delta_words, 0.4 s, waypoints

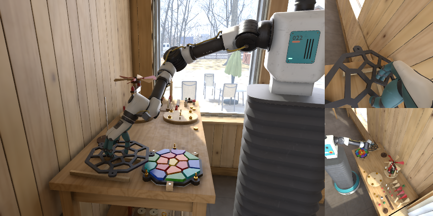R -180 415 734, -1 100 0, -82 0 -57, 43, tips 15 14 124, 23 70 125, 7 74 125, -10 43 56, -22 42 51. Base. Camera 489, 0 29 96, 100 0 0

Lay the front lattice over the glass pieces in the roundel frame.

R right 114 away 6 tipnear 1 cw 30 close 15t502533492i498485496m499484495r500500500l501499500 B500500500
